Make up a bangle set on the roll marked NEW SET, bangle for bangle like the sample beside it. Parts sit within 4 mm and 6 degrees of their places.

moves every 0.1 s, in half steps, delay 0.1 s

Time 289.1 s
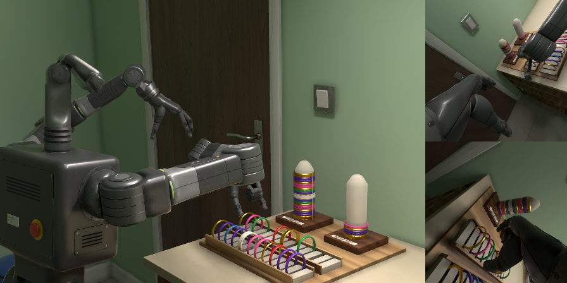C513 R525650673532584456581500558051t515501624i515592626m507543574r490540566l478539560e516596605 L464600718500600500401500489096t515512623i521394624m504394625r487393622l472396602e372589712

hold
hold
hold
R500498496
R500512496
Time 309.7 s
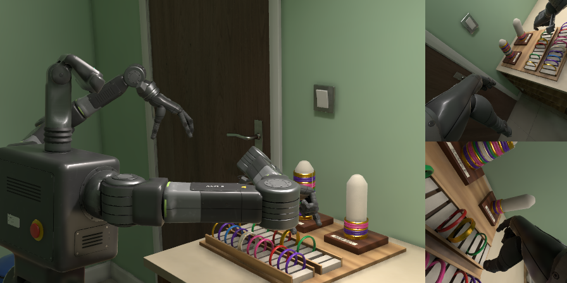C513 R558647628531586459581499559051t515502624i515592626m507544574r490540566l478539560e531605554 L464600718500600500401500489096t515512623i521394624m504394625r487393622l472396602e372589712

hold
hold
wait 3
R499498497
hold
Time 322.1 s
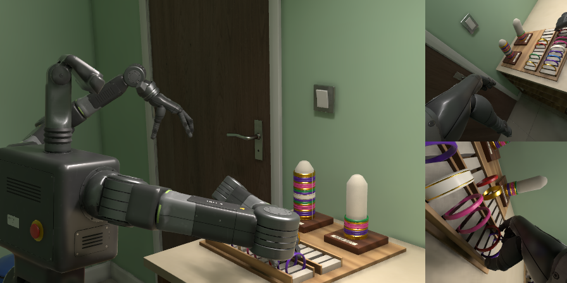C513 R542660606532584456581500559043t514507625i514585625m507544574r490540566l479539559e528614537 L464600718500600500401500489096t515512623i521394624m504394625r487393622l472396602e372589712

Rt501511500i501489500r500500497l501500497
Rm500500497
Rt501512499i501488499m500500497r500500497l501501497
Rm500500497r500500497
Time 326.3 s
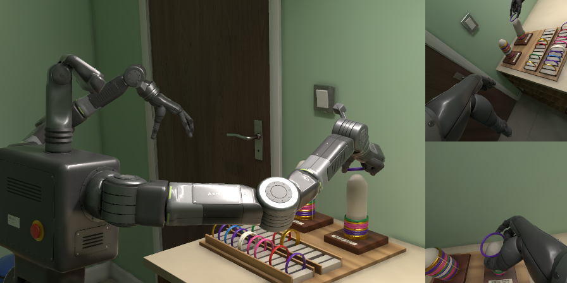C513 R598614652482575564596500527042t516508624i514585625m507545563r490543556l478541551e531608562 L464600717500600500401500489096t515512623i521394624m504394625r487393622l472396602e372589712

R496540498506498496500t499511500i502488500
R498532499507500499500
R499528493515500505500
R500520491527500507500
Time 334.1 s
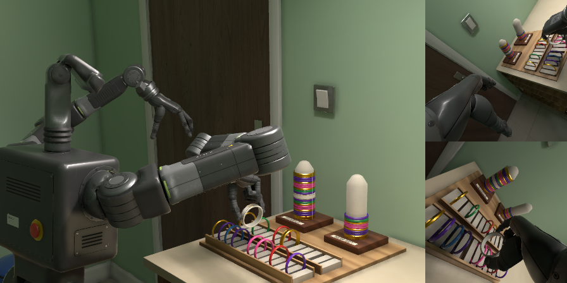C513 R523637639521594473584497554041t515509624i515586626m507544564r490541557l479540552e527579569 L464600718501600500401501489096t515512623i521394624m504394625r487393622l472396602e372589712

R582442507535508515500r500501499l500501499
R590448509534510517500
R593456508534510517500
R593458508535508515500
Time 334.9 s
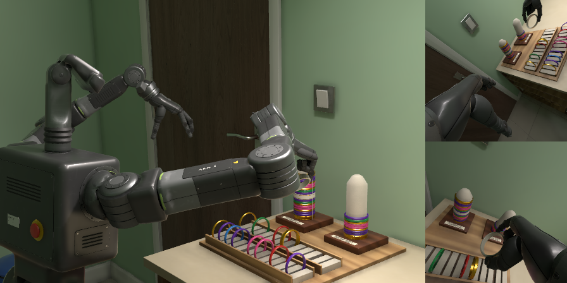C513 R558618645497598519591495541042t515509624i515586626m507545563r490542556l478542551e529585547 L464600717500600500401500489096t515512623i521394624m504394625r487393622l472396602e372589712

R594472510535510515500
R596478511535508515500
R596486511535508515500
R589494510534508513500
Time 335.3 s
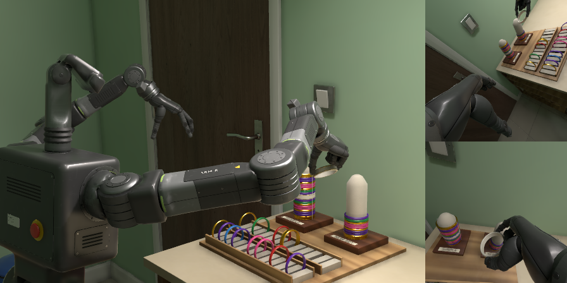C513 R577612648488590542594497534042t515509624i515586626m507545563r490542556l478542551e530588548 L464600717500600500401500489096t515512623i521394624m504394625r487393622l472396602e372589712

R582502512530508511500
R568506510526508511500
R548506510518506508500
R530504506513504506500
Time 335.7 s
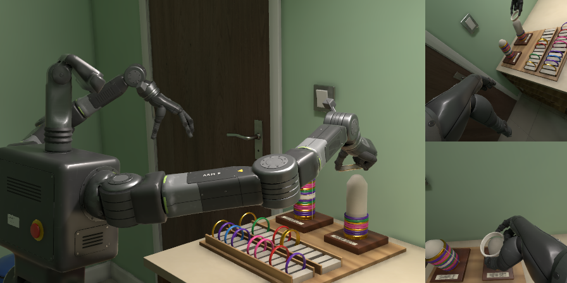C513 R594612651482578560596499529042t515509624i515586626m507545563r490542556l478542551e531592554 L464600717500600500401500489096t515512623i521394624m504394625r487393622l472396602e372589712

hold
hold
R496496500
hold
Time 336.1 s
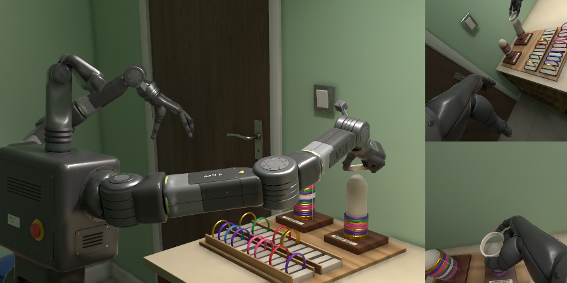C513 R598612652481574565596500527042t515509624i515586626m507545563r490542556l478542551e531594557 L464600717500600500401500489096t515512623i521394624m504394625r487393622l472396602e372589712

R497500501
R496514500501500498500
R494530499503500497500
R494538498505500498500
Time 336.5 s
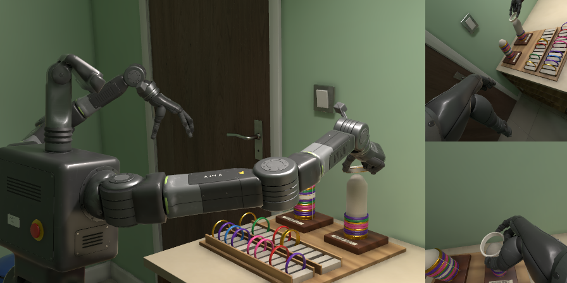C513 R598615652482574565596500527042t515509624i515586626m507545563r490542556l478542551e531594557 L464600718500600500401500489096t515512623i521394624m504394625r487393622l472396602e372589712

R497536497506498501500
R499526493516498503500
R500520491527500507500
R498520488533500510500
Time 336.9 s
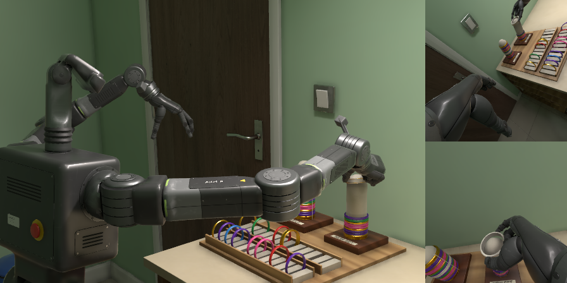C513 R598621652481568571596498528042t515509624i515586626m507545563r490542556l478542551e531599553 L464600718500600500401500489096t515512623i521394624m504394625r487393622l472396602e372589712

R499524493531500509500
R500536496520500504500
R498548499
R498560499
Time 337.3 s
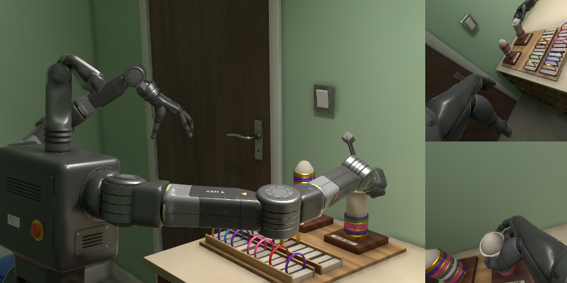C513 R599627651477554581596498528042t516509624i516586626m507545563r490542556l478542551e530607549 L464600717500600500401500489096t515512623i521394624m504394625r487393622l472396602e372589712

R496568498t499512499
R496564498
R498550499t499509500i500491500
R498534499t500503500i500497500
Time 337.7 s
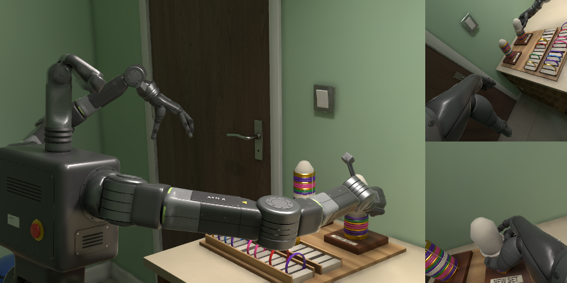C513 R598641651477553581596498528042t515509624i515586626m507545563r490542556l478542551e530613549 L464600718500600500401500489096t515512623i521394624m504394625r487393622l472396602e372589712

R498518499t501499500i500501500
R496506498t501499500
R496500498t500498500i500502500
Rt500498500i500502500
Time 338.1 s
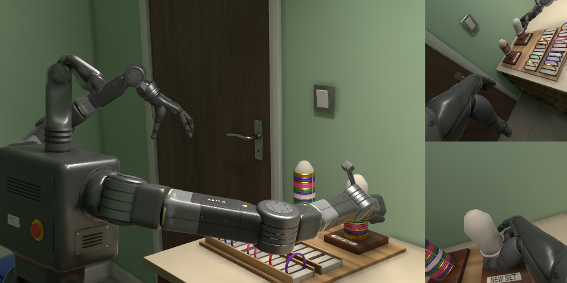C513 R599645651478553581596498528045t516507624i515588626m507545563r490542556l478542551e529616550 L464600717500600500401500489096t515512623i521394624m504394625r487393622l472396602e372589712

Rt500495500i500505500m500499502r500499501l500499501
Ri500503500m500499505r500497503
Rt500497500i500502500m500498507r500498506l501498505
Rm500499507l501499504
R495494502t499499500m499500506l501498504
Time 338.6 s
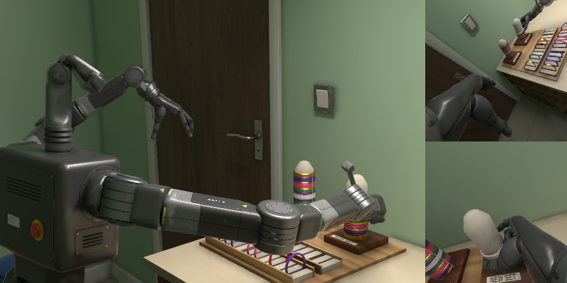C513 R599645651478554581596498528051t516502624i515592626m507544568r490540559l478540553e529616550 L464600717500600500401500489096t515512623i521394624m504394625r487393622l472396602e372589712

R494494504r500500502l501499503
Rr500500502
Rm500500501r500500502l500500502
Rr500500502
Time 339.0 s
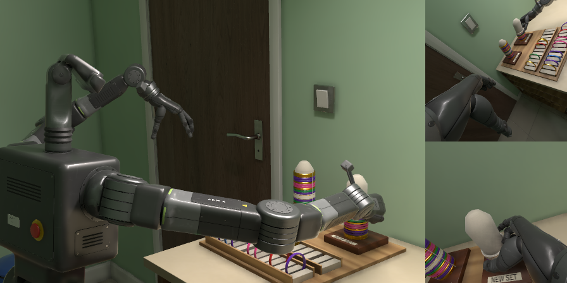C513 R598644651478554581596498528052t515501624i515592626m506544573r490540564l479539558e529616550 L464600717500600500401500489096t515512623i521394624m504394625r487393622l472396602e372589712

Rr500500502l500500501
R500494491498500499500l500500501
R503486473494500498500m500500501
R507478455485498494500
R507472444475496487500
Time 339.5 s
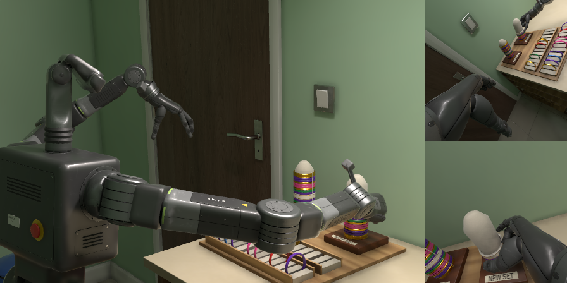C513 R599643648478556580596498528052t515501624i515592626m506543574r490540566l479539559e529615549 L464600718500600500401500489096t515512623i521394624m504394625r487393622l472396602e372589712

R497472442468494484500
R478478445466494483500e496454455
R461486448463494484500
R449492456465492485500
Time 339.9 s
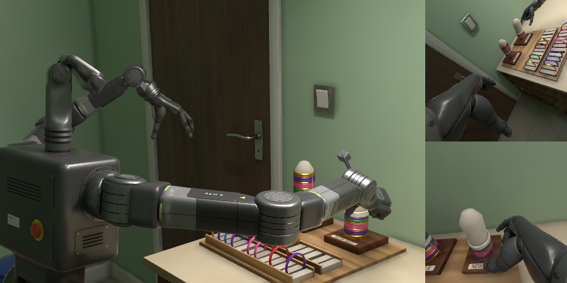C513 R598640636483574565595494532052t515501624i515592626m506543575r490540566l479539559e529607540 L464600717500600500401500489096t515512623i521394624m504394625r487393622l472396602e372589712

R442496462463492484500
R440496467463494484500
R438496467463494484500
R437494468465492485500
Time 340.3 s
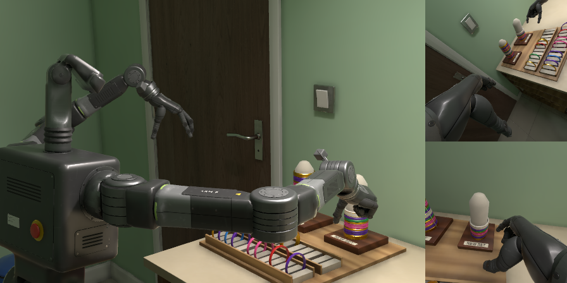C513 R587640627490590543592492538052t515501624i515592626m506543575r490540566l479539559e527602531 L464600717500600500401500489096t515512623i521394624m504394625r487393622l472396602e372589712

R437494468465492485500
R437492468465492485500
R437494468463494484500
R437494468463494484500
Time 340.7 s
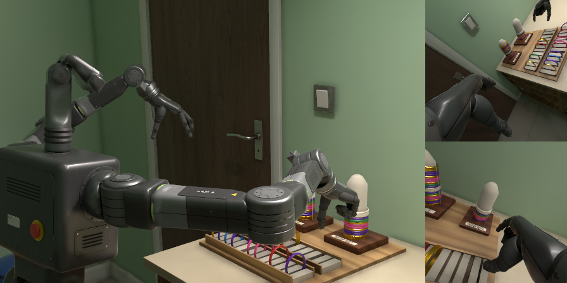C513 R575640619499598520589491544052t515501624i515592626m506543575r490540566l479539559e525600525 L464600717500600500401500489096t515512623i521394624m504394625r487393622l472396602e372589712

R437494468463492484500
R437494468463492484500
R437496468463492484500
R436498468463494486500
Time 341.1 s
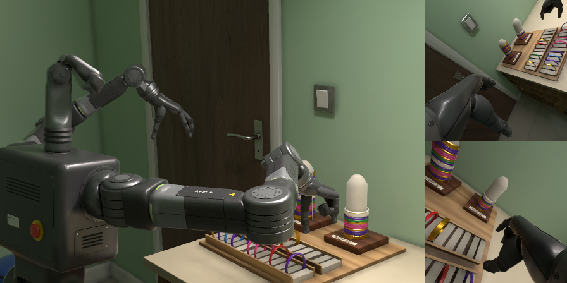C513 R564639612511599496586492550052t515501624i515592626m506543575r490540566l479539559e524599523 L464600717500600500401500489096t515512623i521394624m504394625r487393622l472396602e372589712

R436502468463494486500
R437510470463494486500
R442522473465492485500
R449536476465492485500e510498526
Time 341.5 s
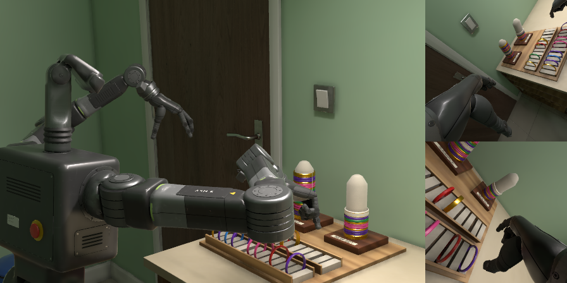C513 R552640604523593472583496555052t515501624i515592626m506543575r490540566l479539559e524599524 L464600717500600500401500489096t515512623i521394624m504394625r487393622l472396602e372589712

R463544484468494488500
R479540493479498493500
R490532498488498497500
hold
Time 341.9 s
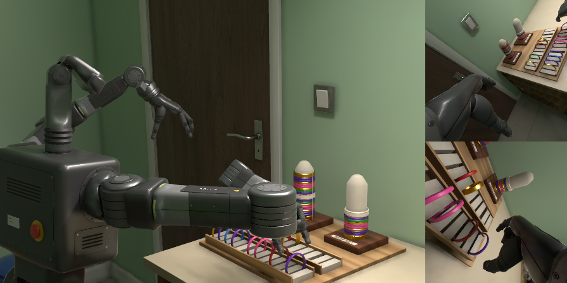C513 R546648601531585457581500558052t515501624i515592626m506543575r490540566l479539559e526599529 L464600718500600500401500489096t515512623i521394624m504394625r487393622l472396602e372590712

hold
R497498501
R497498501
hold
hold
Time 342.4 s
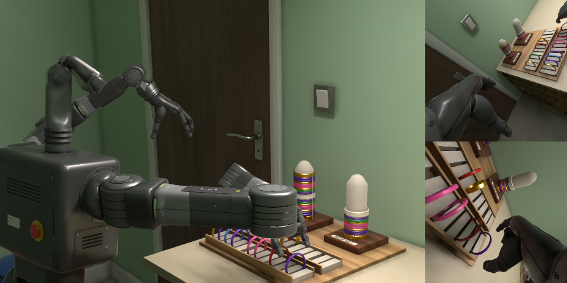C513 R546650601532584456581500559052t515501624i515592626m506543575r490540566l479539559e526600530 L464600717500600500401500489096t515512623i521394624m504394625r487393622l472396602e372589712

hold
R499498497
hold
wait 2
R498522499
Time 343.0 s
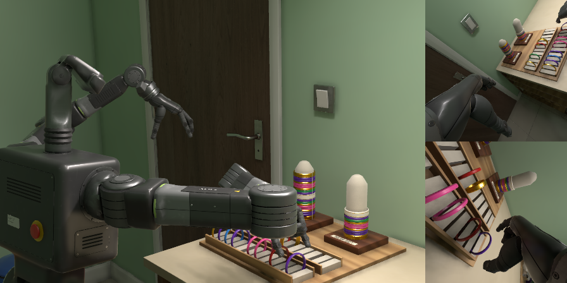C513 R546650600532584456581500559052t515501624i515592626m506543575r490540566l479539559e526600530 L464600717500600500401500489096t515512623i521394624m504394625r487393622l472396602e372590712

R500542500t500503500i499498500
R498548499t500509500i499493500
R497538501t500512500i500489500
R498524499t500506500i500495500
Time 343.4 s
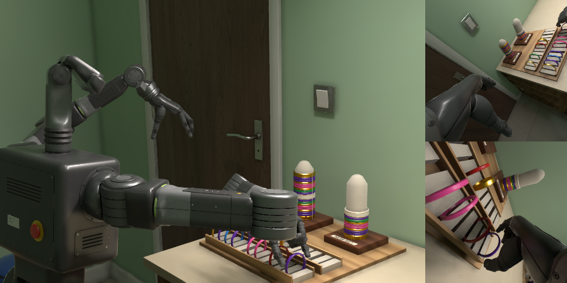C513 R547658600532584456581500559044t515507624i514587626m506543575r490540566l479539559e527602530 L464600718500600500401500489096t515512623i521394624m504394625r487393622l472396602e372590712

R498512499t501503500i501498500m500500499
Rt503509500i501494500m500500497r500500497l501501498
Rt502512500i501490500
Rm500500497r500500497l501501497
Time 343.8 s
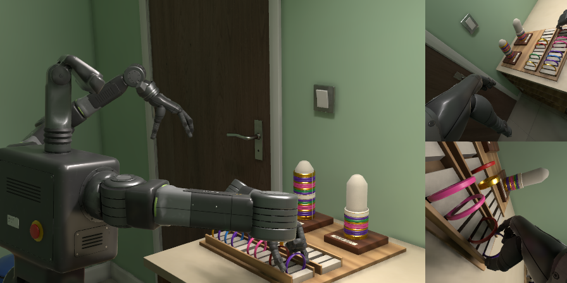C513 R546660600532584456581500559042t514508624i515586626m506543573r490540564l479539558e527603531 L464600718500600500401500489096t515512623i521394624m504394625r487393622l472396602e372590712

Rt502512500i501488500m500500497r500500497
Rm500500497r500500497l500500498
R499490497m500500497r500500497l500500498
R499472497m500500497r500500497l500500498
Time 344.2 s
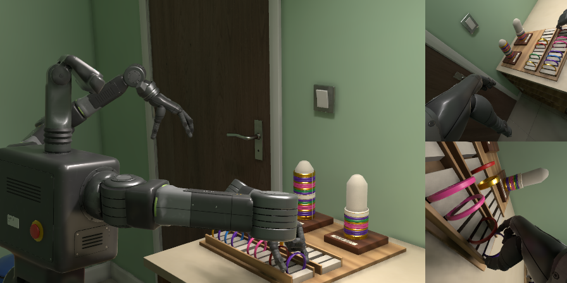C513 R546660601532584456581500559041t514509624i515586626m506543569r490540561l479540555e527603531 L464600718500600500401500489096t515512623i521394624m504394625r487393622l472396602e372590712

R499446497506502502500
R499424497513504506500m501500497r500501498l500501498
R503412499522506510500
R508408501529508513500m500500497r499501498l500501498
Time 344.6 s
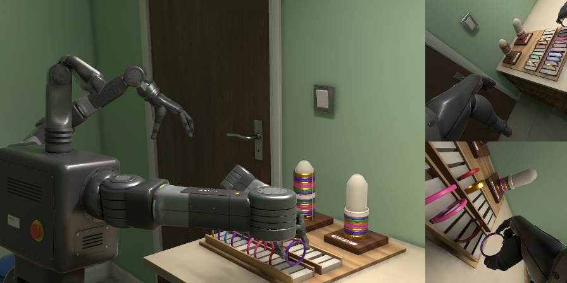C513 R547649600529587461582499557041t516508625i515586626m506544565r491541558l479540553e526601528 L464600718500600500401500489096t515512623i521394624m504394625r487393622l472396602e372589712

R521406511533508514500
R533414525534508517500
R543426536534508517500t500512499m500502499r500502499l500501499
R550436546535510515500
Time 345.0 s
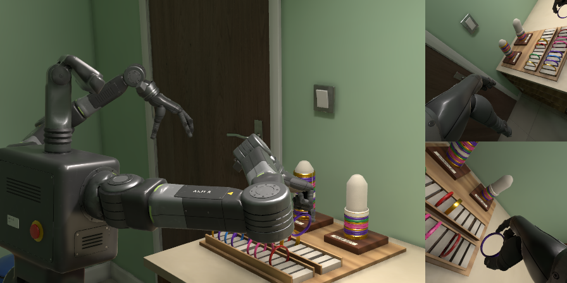C513 R551632604516597481585496552041t516508625i515586626m506544563r490541556l478541551e523598522 L464600717500600500401500489096t515512623i521394624m504394625r487393622l472396602e372589712

R556444551535510515500e509484519
R558452552533508514500
R559456554533508514500
R559460554535508515500
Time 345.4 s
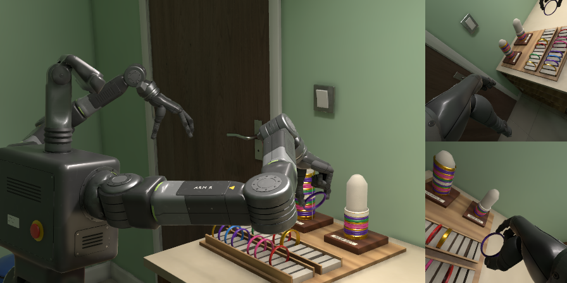C513 R563622616504600503589495545042t515509624i515586626m506545562r490543556l478542551e525595527 L464600717500600500401500489096t515512623i521394624m504394625r487393622l472396602e372589712

R561462555535508515500
R561466555534508513500
R560470557534510513500
R563476560535510515500
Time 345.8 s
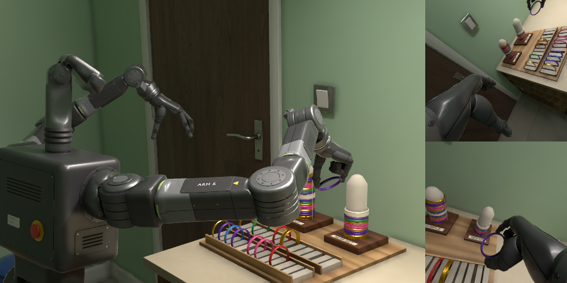C513 R575614629494596527592495539042t515509624i515586626m506545562r490543556l478542551e528594534 L464600717500600500401500489096t515512623i521394624m504394625r487393622l472396602e372589712

R563484560535510515500
R563494560535508515500
R561502559533508514500
R557510555531508514500
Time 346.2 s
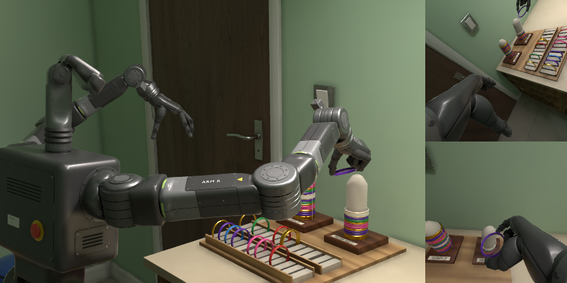C513 R588611642485586549595498532042t515509624i515586626m506545562r490543556l478542551e530595545 L464600717500600500401500489096t515512623i521394624m504394625r487393622l472396602e372589712

R545514546525508509500
R535514535519506506500
R519510521514504504500
R508504508
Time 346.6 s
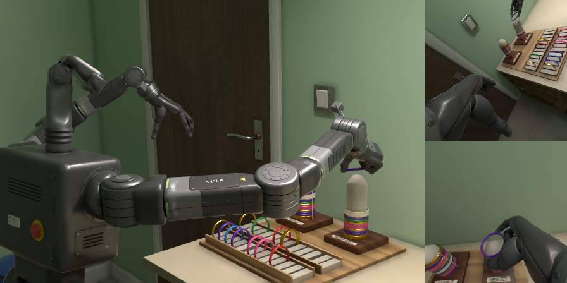C513 R597614651481575563596500528042t515509624i515586626m506545562r490543556l478542551e531598556 L464600718500600500401500489096t515512623i521394624m504394625r487393622l472396602e372589712

hold
R496496500
hold
R496500500
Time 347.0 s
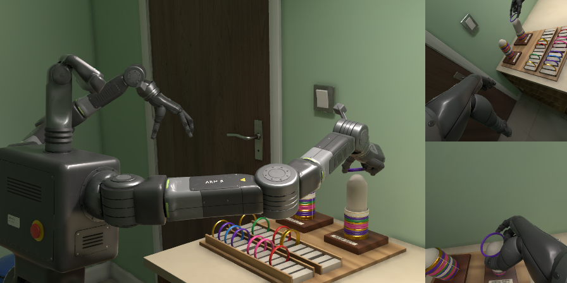C513 R598614652482574565596500527042t515509624i515586626m506545562r490543556l478542551e531599557 L464600717500600500401500489096t515512623i521394624m504394625r487393622l472396602e372589712

R496512498501500498500
R496528498503500497500
R498536499505500498500e500514489
R499534497506500501500
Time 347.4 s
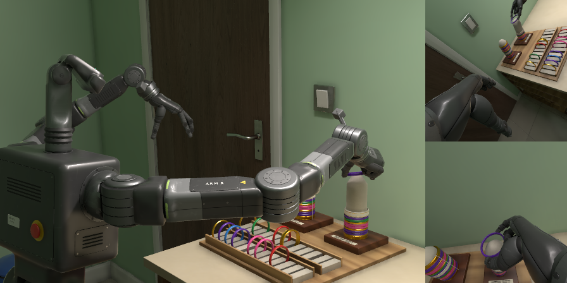C513 R598618652482573566596498527042t515509624i515586626m506545562r490543556l478542551e531600556 L464600718500600500401500489096t515512623i521394624m504394625r487393622l472396602e372589712

R499526493515500505500
R498522490527500507500
R500520491534500508500
R499524493532500507500
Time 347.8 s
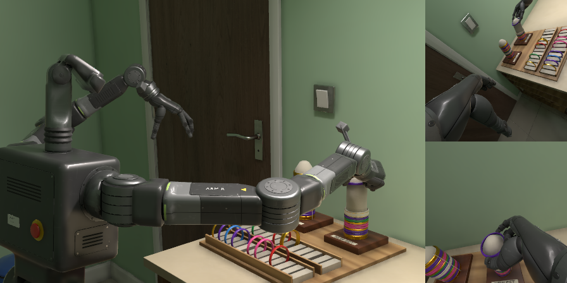C513 R598624651480563575596498527042t515509624i515586626m506545562r490543556l478542551e531605552 L464600718500600500401500489096t515512623i521394624m504394625r487393622l472396602e372589712

R500532496522500505500
R496540498
R496550500
R496554500
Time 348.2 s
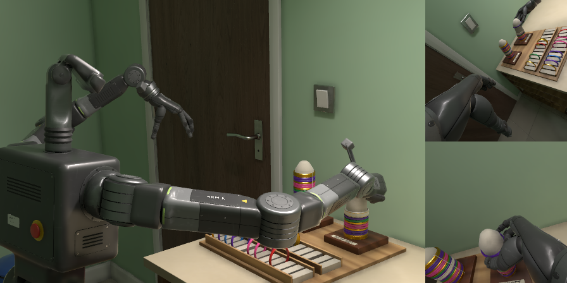C513 R598631651478553582596498527042t515509624i515586626m506545562r490543556l478542551e530612549 L464600717500600500401500489096t515512623i521394624m504394625r487393622l472396602e372589712

R497550501
R497538501t500509500i500491500
R498524499t500503500i500497500
R496512498t500499500i500501500
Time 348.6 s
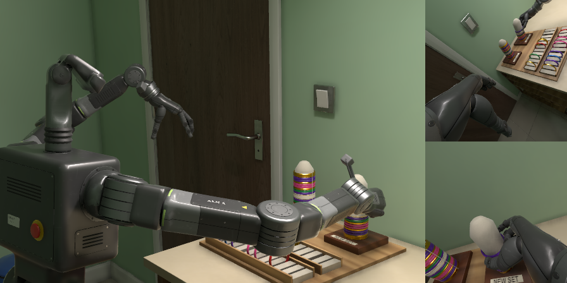C513 R598641651478553582596498527043t515508624i515586626m506545562r490543556l478542551e529617549 L464600717500600500401500489096t515512623i521394624m504394625r487393622l472396602e372589712

R496504498t500499500i500501500
Rt500498500i500502500
Rt500498500i500502500
R497496501t500496500i500504500
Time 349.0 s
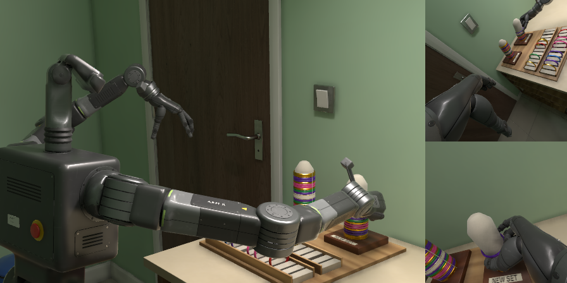C513 R598642651478553582596498527046t515506624i515589626m506545562r490543556l478542551e529618549 L464600717500600500401500489096t515512623i521394624m504394625r487393622l472396602e372589712

Rt500495500i500503500m500499504r500499502l500499501
R500492491496500498500m500499506r500498506l501498505
R504484471493498497500t500498500m500500506r500499505l500498504
R506476450485496494500m500500506r500499503l501498504
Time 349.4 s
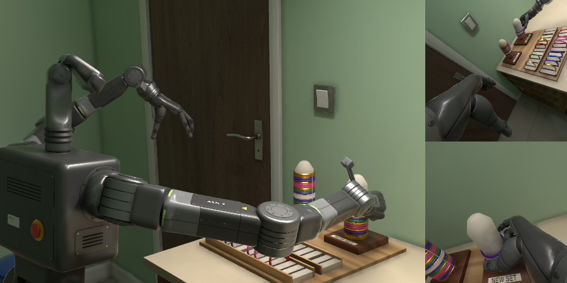C513 R599642650478554581596498527052t515502624i515592626m506544567r490541560l478540554e529617549 L464600718500600500401500489096t515512623i521394624m504394625r487393622l472396602e372589712

R503472434474496489500m500499505r500500502l500499504
R486476431468494484500m500499504r500500502l501500504
R463486434466494483500r500500502
R440496448463494484500r500500502
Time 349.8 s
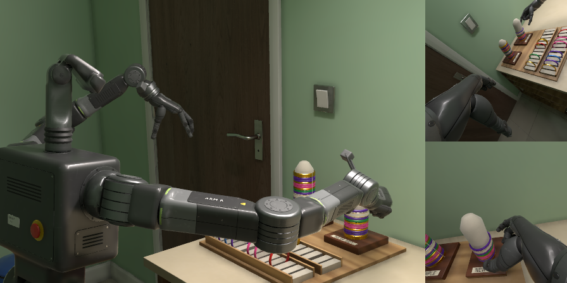C513 R598638636481569569595495531051t515501624i515592626m506544573r490541563l479539558e529611541 L464600717500600500401500489096t515512623i521394624m504394625r487393622l472396602e372589712

R426500465463494484500m500500501r500500502l500500501
R416502487463492484500r500500502
R415502511463492484500
R415498531463492484500r500499501
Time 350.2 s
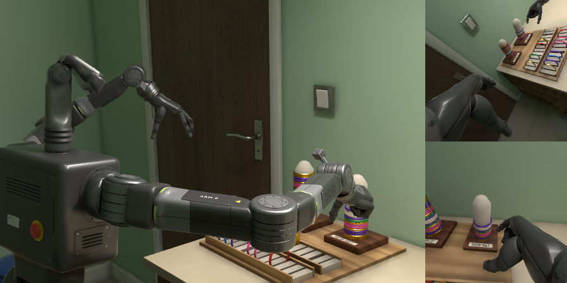C513 R584640629488586549593492537051t515501624i515592626m506544574r490541565l479539560e526606530 L464600717500600500401500489096t515512623i521394624m504394625r487393622l472396602e372589712

R418494547463492484500
R422494553463492484500e518486558
R423492556463494484500
R425492557463494484500
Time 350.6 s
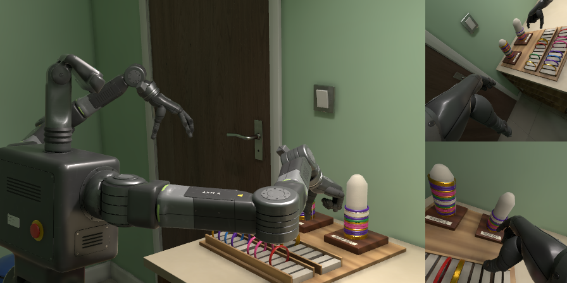C513 R569640637497597525590492543051t515501624i515592626m506544574r490540566l479539560e528604536 L464600718500600500401500489096t515512623i521394624m504394625r487393622l472396602e372589712

R424494559463492484500
R424494559463492484500
R424494559464494482500
R424496559464494482500
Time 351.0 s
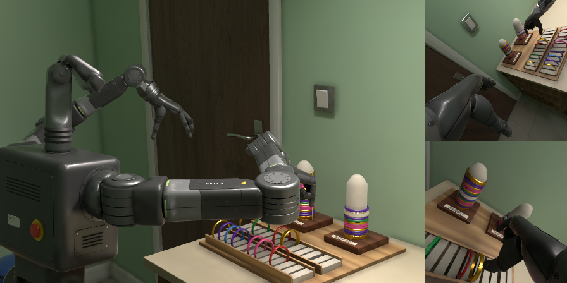C513 R554639648508600500587493549051t515501624i515592626m506544574r490540566l479539560e531601554 L464600718500600500401500489096t515512623i521394624m504394625r487393622l472396602e372589712

R424496559463494484500
R425502557463494484500
R426508555463494484500
R433524549465494485500
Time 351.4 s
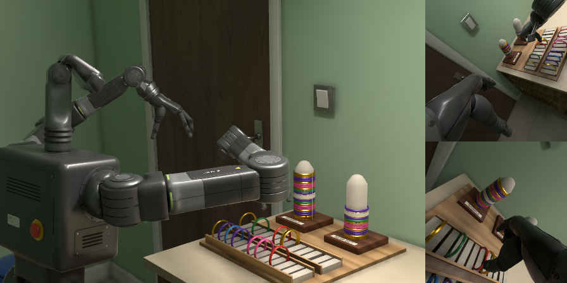C513 R539639659521595476584496554051t515501624i515592626m506544574r490540566l479539560e529597577 L464600718500600500401500489096t515512623i521394624m504394625r487393622l472396602e372589712

R445538541467494486500
R464546528475494487500
R481544514484496491500
R493530501491498496500
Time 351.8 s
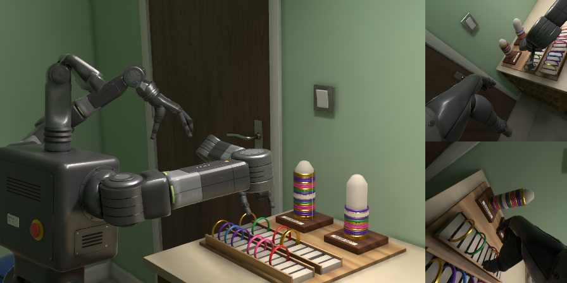C513 R530647666531585458581499558051t515501624i515592626m506544574r490540566l479539560e521598596 L464600718500600500401500489096t515512623i521394624m504394625r487393622l472396602e372589712

R499514497
hold
hold
hold
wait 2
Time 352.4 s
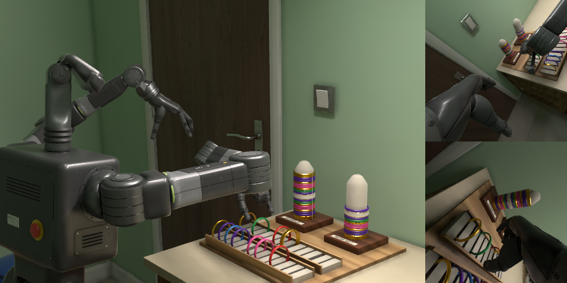C513 R530650666532584456581500558051t515501624i515592626m506544574r490540566l479539560e520599599 L464600718500600500401500489096t515512623i521394624m504394625r487393622l472396602e372589712

hold
R502498496
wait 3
R499520497
R499542497t500502500i500499500
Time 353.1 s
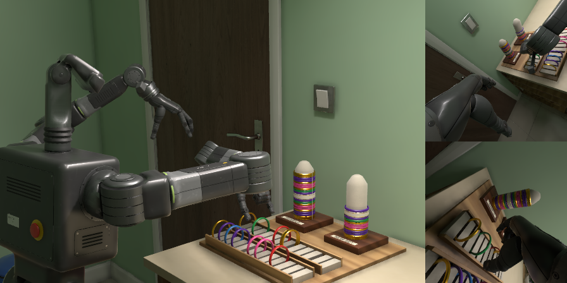C513 R530650666532584456581500559051t515501624i515592626m506544574r490540566l479539560e520599598 L464600718500600500401500489096t515512623i521394624m504394625r487393622l472396602e372589712

R499550497t500508500i500493500
R499540497t500511500i500489500
R498524499t500510500i500490500
R498512499t501503500i501498500m500500499
